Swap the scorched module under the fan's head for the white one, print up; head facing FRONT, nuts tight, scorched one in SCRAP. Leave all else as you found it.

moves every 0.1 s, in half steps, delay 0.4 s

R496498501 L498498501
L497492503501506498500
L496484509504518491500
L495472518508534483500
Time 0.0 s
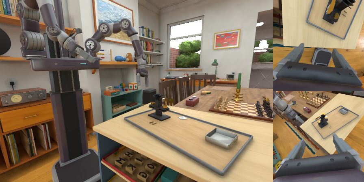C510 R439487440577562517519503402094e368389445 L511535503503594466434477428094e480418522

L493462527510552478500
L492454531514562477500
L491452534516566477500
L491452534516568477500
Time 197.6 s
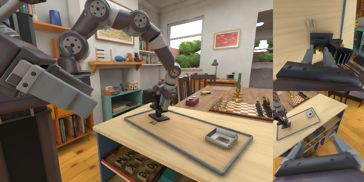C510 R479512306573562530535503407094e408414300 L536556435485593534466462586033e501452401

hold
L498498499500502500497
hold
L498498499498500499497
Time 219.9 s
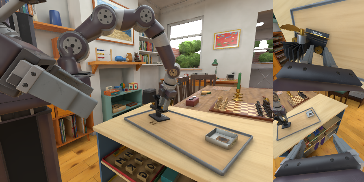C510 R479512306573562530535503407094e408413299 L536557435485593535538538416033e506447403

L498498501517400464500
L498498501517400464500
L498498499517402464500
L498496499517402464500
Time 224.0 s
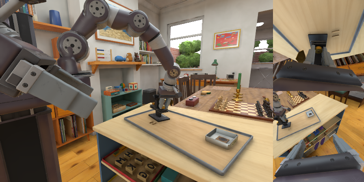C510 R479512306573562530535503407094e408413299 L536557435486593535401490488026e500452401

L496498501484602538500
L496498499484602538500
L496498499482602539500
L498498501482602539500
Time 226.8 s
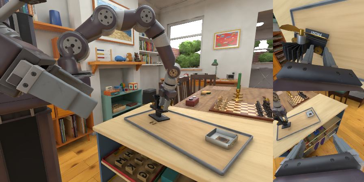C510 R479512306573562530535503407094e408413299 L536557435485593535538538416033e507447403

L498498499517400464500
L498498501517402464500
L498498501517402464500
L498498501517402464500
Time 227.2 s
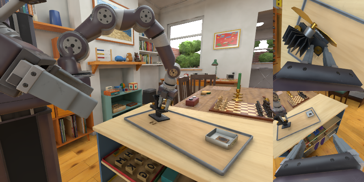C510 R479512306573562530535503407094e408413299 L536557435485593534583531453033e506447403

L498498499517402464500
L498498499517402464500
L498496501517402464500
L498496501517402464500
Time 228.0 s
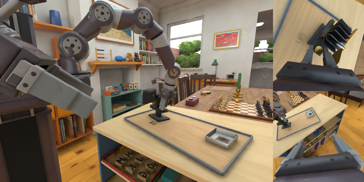C510 R479512306573562530535503407094e408413299 L536557435485593535553478582033e504449402

L498498499517402464500
L498498499517402464500
L498498499517402464500
L498498501516402462500
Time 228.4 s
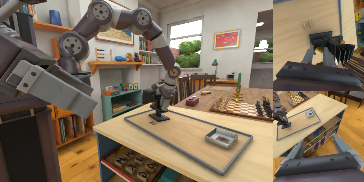C510 R479512306573562530535503407094e408413299 L536557435485593535479463590033e503450402

L498498501516400462500
L498496499517402464500
L498496499517402464500
L498498499515410466500
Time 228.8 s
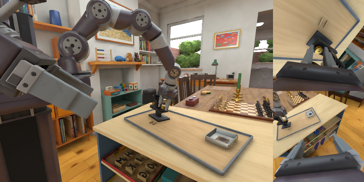C510 R479512306573562530535503407094e408413299 L536557435485593535417469546033e502451401

L498498501508444479500
L498498501504480491500
L496498501501496498500
L496498499500500500497
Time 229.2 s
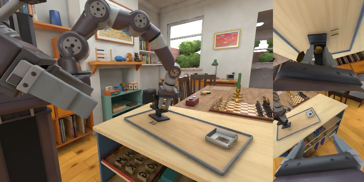C510 R479512306573562530535503407094e408413299 L536557435485593535403493475033e501452401

L498498499500500500496
hold
L498498501500500500497
hold
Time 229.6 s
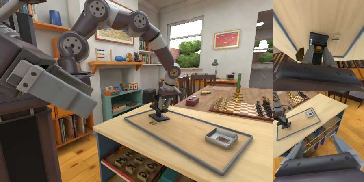C510 R479512306573562530535503407094e408413299 L536557435485593535409501459032e500453401

L498498501500500500497
hold
hold
L498498499499508502500
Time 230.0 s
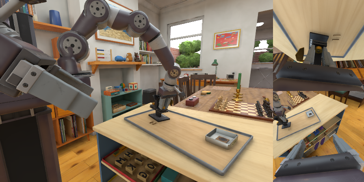C510 R479512306573562530535503407094e408413299 L536557435485593534409501459026e500453401

L498498499494542514500
L498498499488578529500
L496498501483594536500
L498496501483598536500
L498496501483598536496
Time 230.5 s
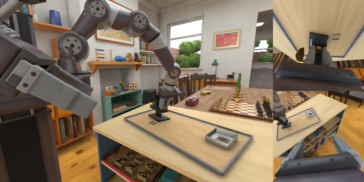C510 R479512306573562530535503407094e408413299 L536557435485593534408500460025e500453401

L498496501484600538508
L498498501484598538500
L496498501483600536500
L496498501485598536500
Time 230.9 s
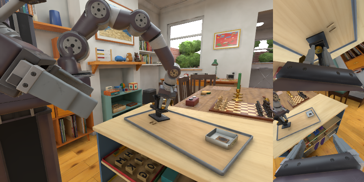C510 R479512306573562530535503407094e408413299 L536557435485593534406477523026e501451401

L496498501485596536500
L498498499483598536500
L498498499483598536500
L498498501483598536500
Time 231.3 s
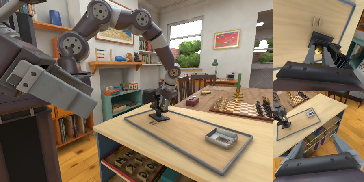C510 R479512306573562530535503407094e408413299 L536557435485593534455463581026e503450402

L498498501483598536500
L498498501483598536500
L498498501485594534500
L498498499492558521500
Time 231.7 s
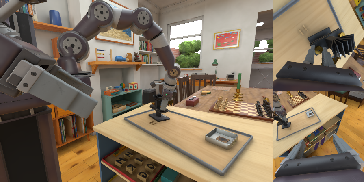C510 R479512306573562530535503407094e408413299 L536557435485593534530471591027e504449402

L498498499498520507500
hold
hold
L498500501500500500490
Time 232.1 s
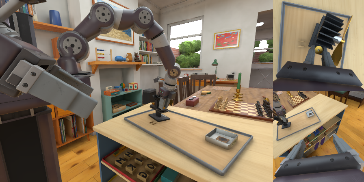C510 R479512306573562530535503407094e408413299 L536557435485593534587496549025e505448402

L498500501500504500500
L498502501498518501500
L498502501497532505500
L498500501498538507500
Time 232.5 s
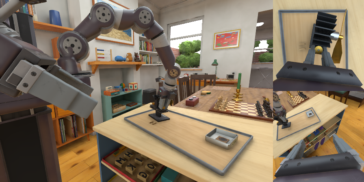C510 R479512306573562530535503407094e408413299 L536557435485593535591500541025e505448402

L498500501498538507500
L498500499497528505500
L497500497497518505510
hold
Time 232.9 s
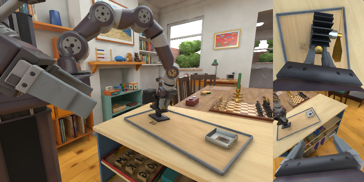C510 R478512306573562530535503407094e408413299 L536557435488593536595501530024e505448402

hold
hold
hold
hold
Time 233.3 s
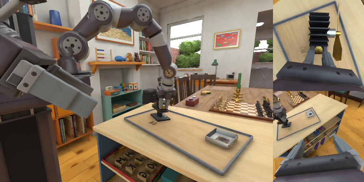C510 R479512306573562530535503407094e408413299 L536557435493593536599504509035e504446402

L497488497
L497476490
L496460485499500498500
L491448482499500496500
L479434479496502493500
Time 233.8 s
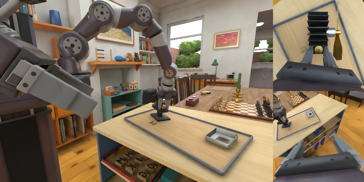C510 R479512306573562530535503407094e408413299 L536557435492593536600505508034e504446402

L467426478493502490500
L458418477490502486500
L456414477490502486500
L458418479490502488500
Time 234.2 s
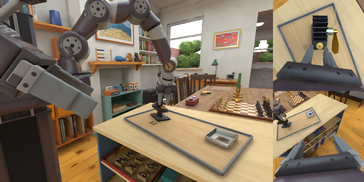C510 R479512306573562530535503407094e408413299 L536548432494593536600503508034e501440400

L463430482490502488500
L473450487491500492500
L483468490495500497540
L493484496498500499540
